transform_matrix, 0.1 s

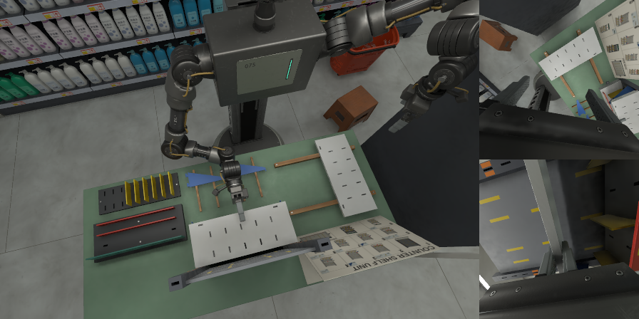R 549 -189 150, 100 -1 1, 1 0 -100, 13. L 381 380 428, 0 0 -100, 71 -70 0, 110. Base. Camera 667 -220 1109, -35 8 -93, 23 97 -1
right matrix: -0.007 0.012 1.000 0.549 -1.000 -0.001 -0.006 -0.189 0.001 -1.000 0.012 0.150; gripper: 0.013
left matrix: 0.705 0.710 0.000 0.381 0.710 -0.705 -0.002 0.380 -0.002 0.001 -1.000 0.428; gripper: 0.110
base: 0.000 0.000 0.000

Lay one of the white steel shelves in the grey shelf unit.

right matrix: -0.006 0.014 1.000 0.548 -1.000 -0.011 -0.006 -0.189 0.011 -1.000 0.014 0.150; gripper: 0.000
